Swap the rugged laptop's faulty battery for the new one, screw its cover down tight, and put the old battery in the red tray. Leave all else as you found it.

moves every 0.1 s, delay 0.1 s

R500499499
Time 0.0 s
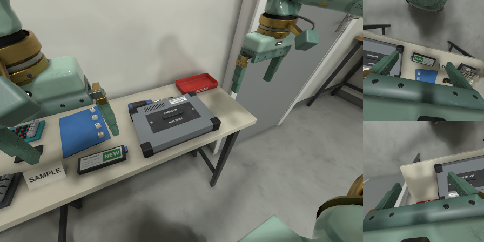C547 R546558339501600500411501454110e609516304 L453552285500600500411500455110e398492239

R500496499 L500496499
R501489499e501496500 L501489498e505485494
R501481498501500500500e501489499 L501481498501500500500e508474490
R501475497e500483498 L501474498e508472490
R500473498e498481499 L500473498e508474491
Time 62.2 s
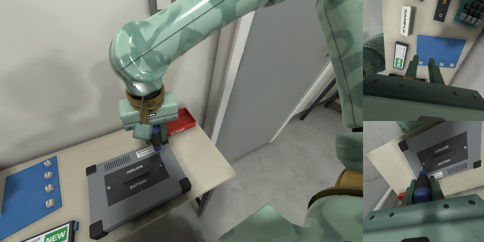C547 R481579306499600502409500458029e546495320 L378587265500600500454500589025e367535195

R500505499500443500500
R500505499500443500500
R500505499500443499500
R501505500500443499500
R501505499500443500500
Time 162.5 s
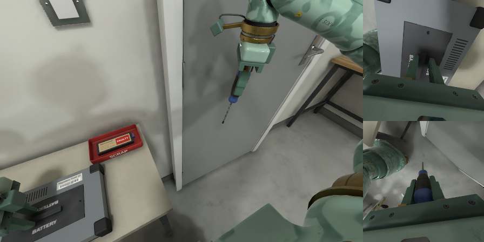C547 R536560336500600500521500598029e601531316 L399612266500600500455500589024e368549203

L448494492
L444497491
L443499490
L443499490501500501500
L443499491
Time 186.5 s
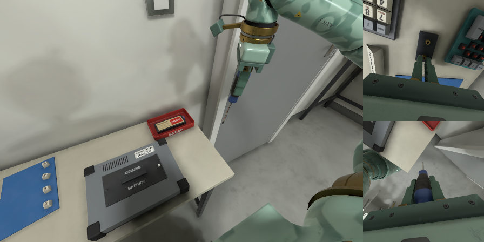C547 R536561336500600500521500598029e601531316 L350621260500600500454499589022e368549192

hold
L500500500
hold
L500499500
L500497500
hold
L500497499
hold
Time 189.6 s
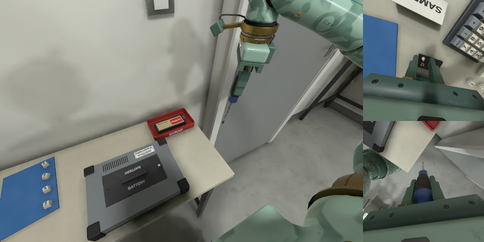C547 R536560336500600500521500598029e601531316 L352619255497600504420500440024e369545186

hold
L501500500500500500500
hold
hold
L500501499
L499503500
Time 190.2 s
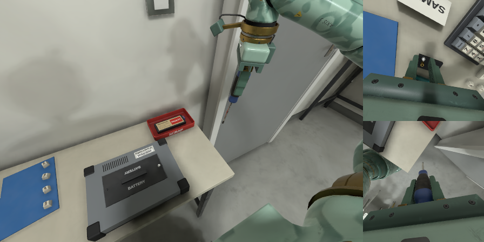C547 R536560336500600500521500598029e601531316 L352620255496600505421500438024e369545185

L499505500
L500507499
L500507499
L500506500
L500504500
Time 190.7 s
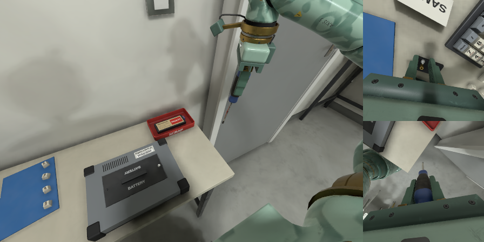C547 R536560336500600500521500598029e601531316 L352623255496600505421500438024e369546185

L500503500
L500502500
hold
hold
L500501499500500500483
hold
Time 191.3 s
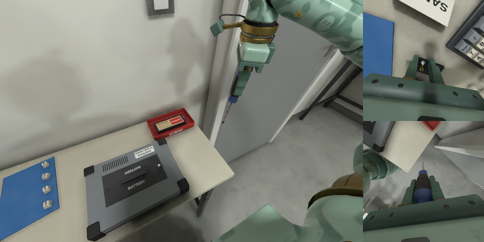C547 R536561336500600500521500598029e601531316 L352624255496600505421500438024e369547186

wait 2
L500500500
L500499500
L500496500
L500492499
L501491499
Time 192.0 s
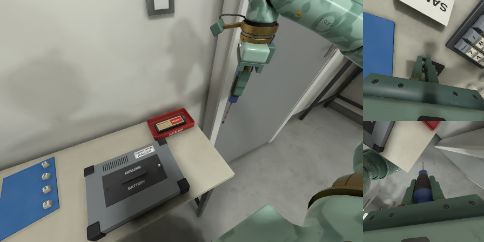C547 R536560336500600500521500598029e602531316 L352623255496600505421500438008e369546186

L501491499
L500492500
L499494500
L500496500
hold
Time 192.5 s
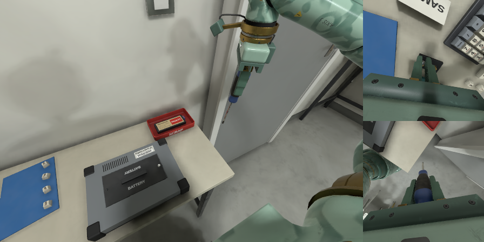C547 R536560336500600500521500598029e601531316 L352619255495600505421500438008e369545185

hold
hold
L500495499
L501489499
L503481500500499500500
L506475501499498499500
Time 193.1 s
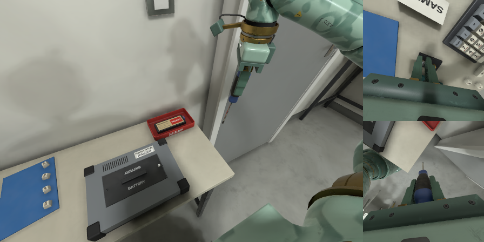C547 R536561336500600500521500598029e601531316 L352617255496600505421500438008e369545184

L518477503497496497500
L532481506495494494500e498495510
L545486509493492492500e497496518
L554490511491490491500e496497525
L557492512491489490500
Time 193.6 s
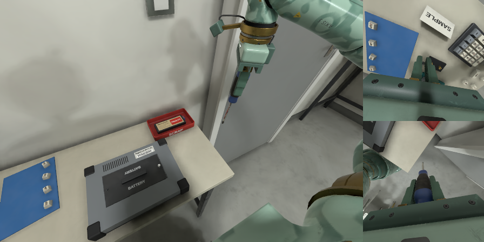C547 R536561336500600500521500598029e601531316 L365606258503600499428501431008e368543188

L558491512491489490500
L558491511491489489500
L557493512491489489500
L555497513491490488500
L554500513491491486500
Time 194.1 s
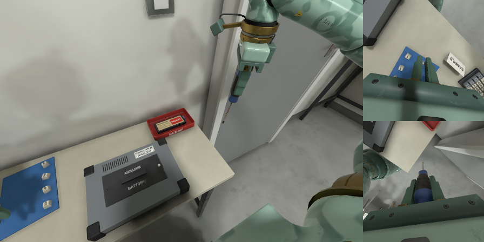C547 R536560336500600500521500598029e601531316 L396601265523596485444501417008e367541204

L552502513492492484500
L551504514493492483500
L550505514493492483500
L550505514493492483500
L549504515493493482500
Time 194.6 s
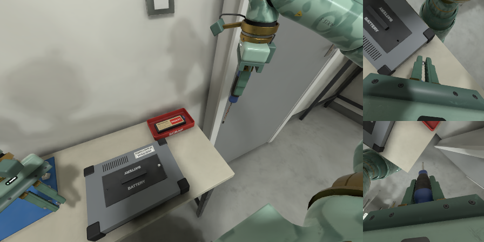C547 R536560336500600500521500598029e601531316 L425603273551583477458501409008e370546220

L547505514493493482500
L538507512493494482500
L527509509493495482500
L514511506494497484500
L505512503496499487500
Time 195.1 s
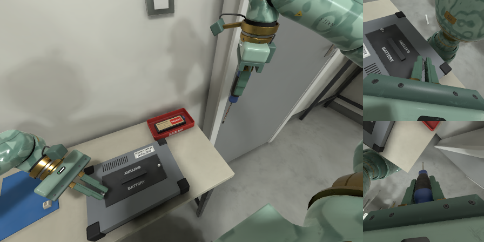C547 R536560336500600500521500598029e601531316 L447606280578557474468500405008e376558230

L501510500498499492500
L501506499
L500503500
L500501500501500500500
hold
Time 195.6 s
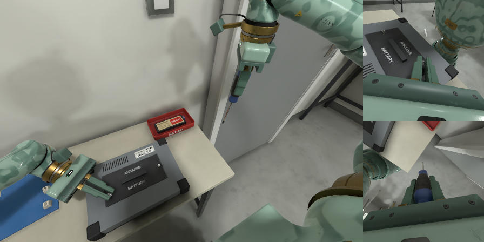C547 R536560336500600500521500598029e601531316 L448611281585546473470500405008e378564231

L500499499500500500500
hold
L500501499
L499502499
L499503498
L499504497
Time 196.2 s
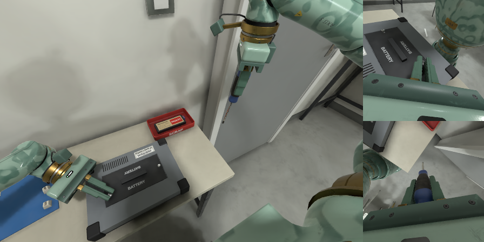C547 R536560336500600500521500598029e601531316 L448611280585546473470500405008e378564231

L499504498
L499504499
L500503499
hold
hold
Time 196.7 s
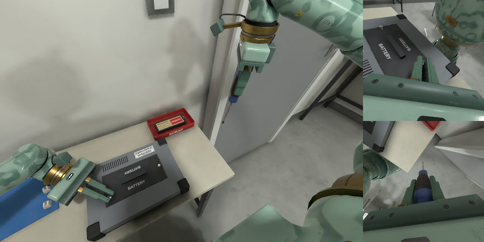C547 R536560336500600500521500598029e601531316 L447613280585546473470500405008e378565230

hold
hold
L500501499
hold
hold
L500500500
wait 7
L500500500500500500516
hold
hold
hold
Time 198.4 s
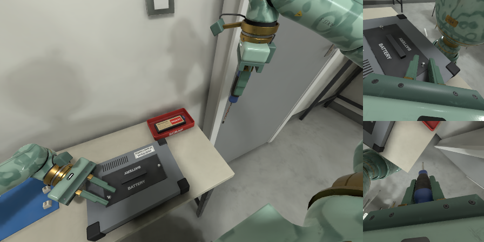C547 R536560336500600500521500598029e601531316 L447613280585545473470500405024e378566230

hold
hold
hold
hold
L501498499
L501496498501500502500
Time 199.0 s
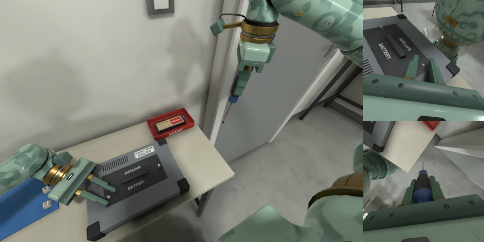C547 R536560336500600500521500598029e601531316 L447613280585545473470500405024e378565230

L502494498503500507500
L503493498504500513500
L503493498506500521500
L502495498509500527500
L501496499510500529500
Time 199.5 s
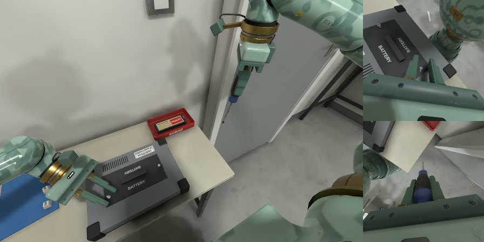C547 R536560336500600500521500598029e601531316 L449610279570568477469500405024e376559230

L500496499510501529500
L499499499511503529500
L498501499511504530500
L496502500511504530500
L496502500511503528500
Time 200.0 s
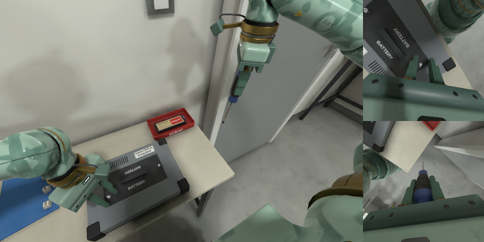C547 R536560336500600500521500598029e601531316 L448610279521597493465501406024e378542240

L497503500509503523500e522483528
L497504500506502517500
L498504500503501510500
L500503500
L500502499
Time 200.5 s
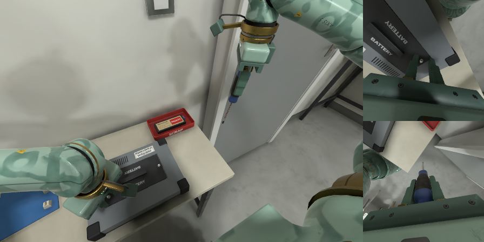C547 R536561336500600500521500598029e601531316 L447612280489599505461500408024e389534254

L500501499500500500500
hold
hold
L500500500
L500501501500501500500
L499503501
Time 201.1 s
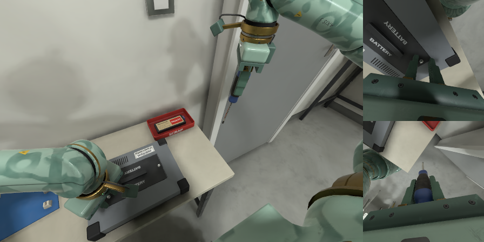C547 R536560336500600500521500598029e601531316 L447613280489599505461500408024e389534254

L499504502500501500500
L499505502500501500500
L500504501
L500503500
L500502500
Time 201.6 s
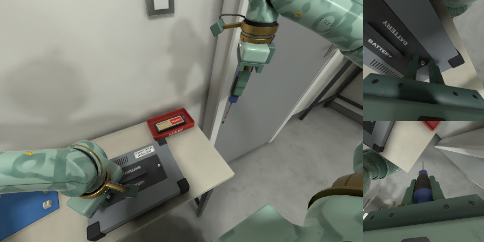C547 R536560336500600500521500598029e601531316 L446615281489599505459500409024e389536254

L500501500
L500502500
hold
hold
L500502499500500500476
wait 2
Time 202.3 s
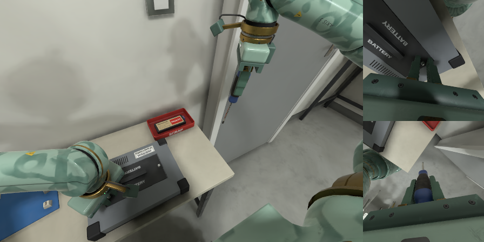C547 R536561336500600500521500598029e601531316 L446615281489599505459500409008e389536254

hold
L500501499
L500499499
L500496499
L500492500
L500490500
L500489499
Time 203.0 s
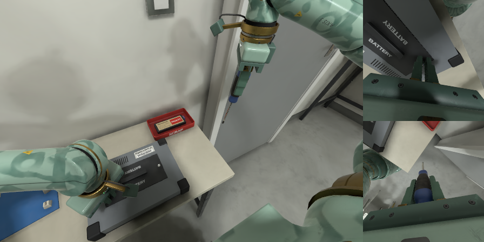C547 R536560336500600500521500598029e601531316 L447613281489599505459500409008e389535254

L500490499
L500493499
L500496500
hold
hold
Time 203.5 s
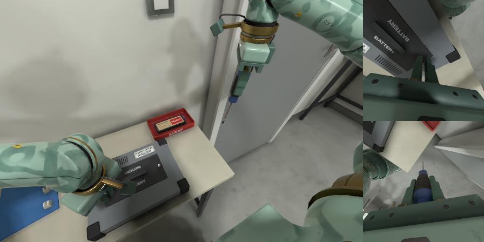C547 R536560336500600500521500598029e601531316 L446609281489599505459500409008e389532254

hold
L500500500499500496500
L499499502497499491500
L497499504493498484500
L496498505491498478500
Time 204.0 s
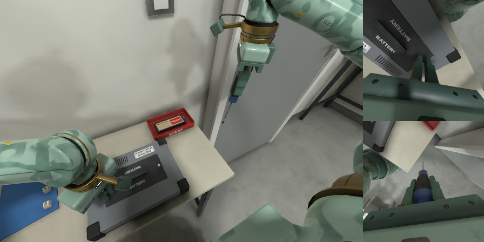C547 R536560336500600500521500598029e601531316 L446609281498600501460500408008e386533251

L496497506490498475500
L495497507490497474500
L496497506490497474500
L497498504491496474500
L498500503492496475500
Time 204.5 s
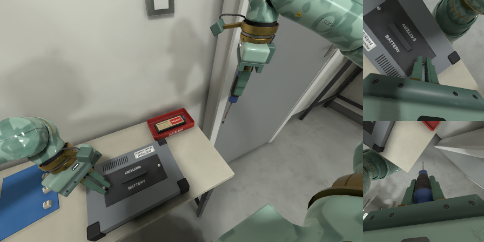C547 R536560336500600500521500598029e601531316 L444608284545588484465500406008e377545238

L499501501492496475500
L499501501492495475500
L499501501493495477500
L499502500494496482500
L499503500496497487500
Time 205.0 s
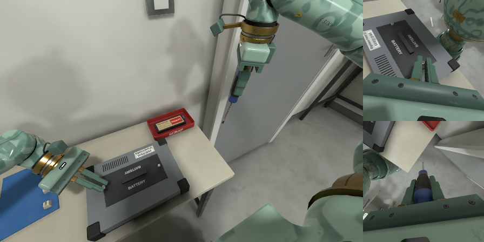C547 R536560336500600500521500598029e602531316 L443609285580556479474501403008e376558232

L500504500498498492500e503514498
L501504500e502509499
Le501504500
hold
hold
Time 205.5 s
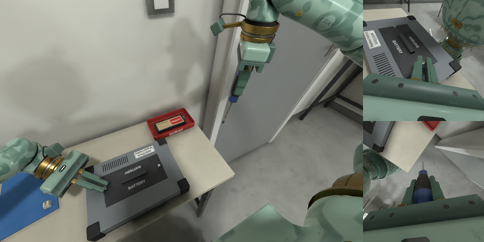C547 R536560336500600500521500598029e601530316 L443610285586547479477500403008e377563230

L500501499
L500502499e502505500
L500503500e503508499
L500504500e503508500
L500504500
L500503499
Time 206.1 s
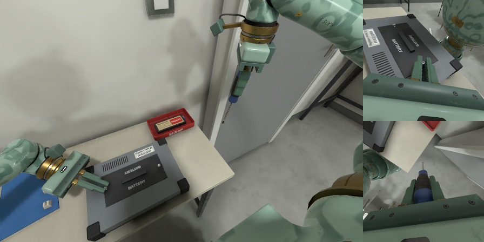C547 R536560336500600500521500598029e601531316 L442612285586547479477500403008e378566230

L500503499
hold
L500502499
hold
hold
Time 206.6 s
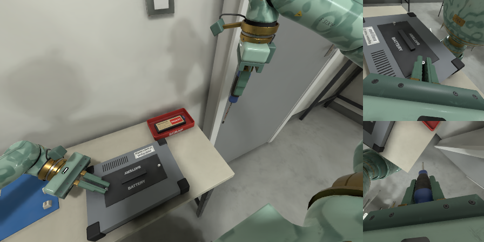C547 R536560336500600500521500598029e601531316 L442614285586547480477500403008e379567230

L500500499500501500516
hold
hold
hold
hold
L500498500
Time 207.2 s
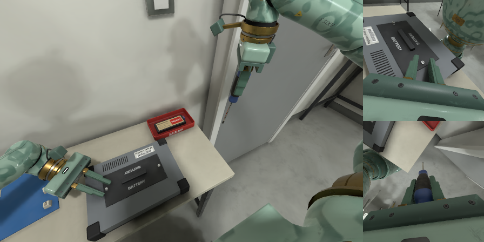C547 R536560336500600500521500598029e601531316 L442614285586547479476500403024e379567230

L500496500
L501493500
L501492499
L500493499
L500495499
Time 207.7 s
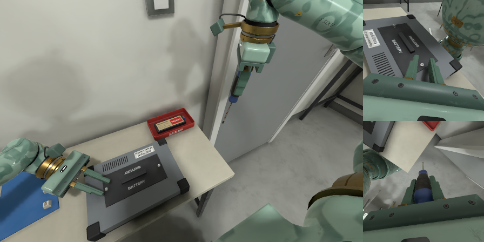C547 R536560336500600500521500598029e601531316 L442611285586547479476500403024e378566230

L500497500
hold
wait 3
L500499499
L500495499501501503500
L499491499502502508500
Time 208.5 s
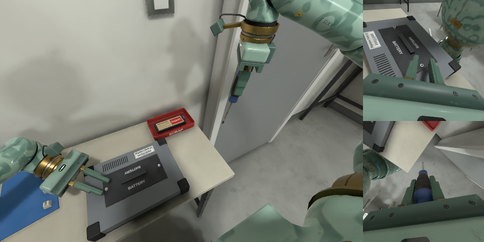C547 R536560336500600500521500598029e601531316 L442610285586547479476500403024e378565230

L494485497505507513500
R499499499500499500500 L487482494508513518500
R494500499499495497500 L477483490513520522500
R486501497499491495500e483488511 L466486487516527523500
R475503490500490496500e480485512 L458488486517532523500
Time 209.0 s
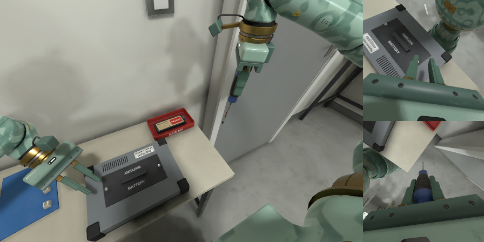C547 R535561336502600499517500598029e599530317 L436602283564572472457504410024e375554232

R465505482500490498500e474489515 L455489486518535522500
R455508475500489500500 L455489487519537518500
R448510471500489501500 L456488488518539513500
R443511469500489501500 L458487489518542509500
R442512468500489500500 L461487489517543505500
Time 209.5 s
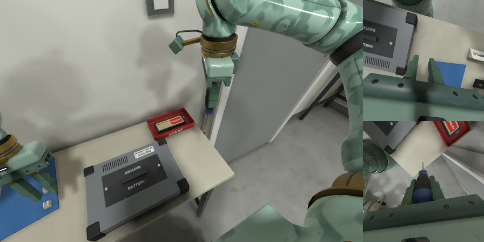C547 R514564325506600500497500600029e582525326 L413596276515596477409504458024e371543225

R446511469500490500500 L462488489515544502500
R452509473500490501500 L463489490512544501500
R465509480499489502500 L464490489509545501500
R478509488499489501500 L465492488505545501500
R489509494500490501500 L467493488502544501500
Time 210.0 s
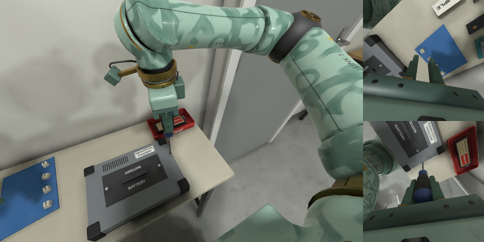C547 R488571311506600501477500597029e553526332 L392589270501600499409501541024e368546204

R496509498500490501500 L469495489501540501500
R500505500500494500500 L476496491501531501500
R501501500 L486497494500520500500
L493499497500510500500
hold
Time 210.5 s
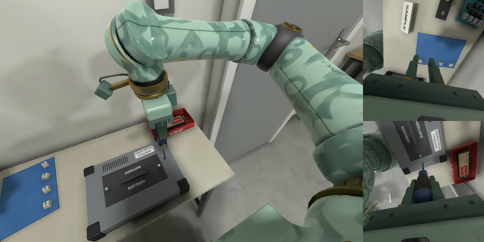C547 R485574309505600502464500593029e549531333 L377587265500600500452500588024e368546195

hold
hold
hold
R492500494
R486502490501500500500
R488504491
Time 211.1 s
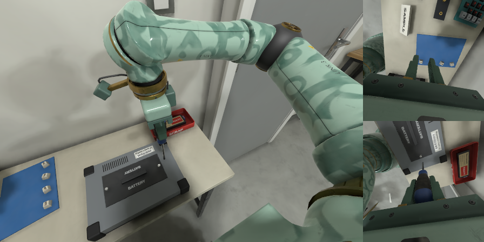C547 R483574308505600502464500593029e547531333 L376587265500600500454500589024e367546195

R493506495
R498507498
R500506499 L501499500
R500506499
R500506500
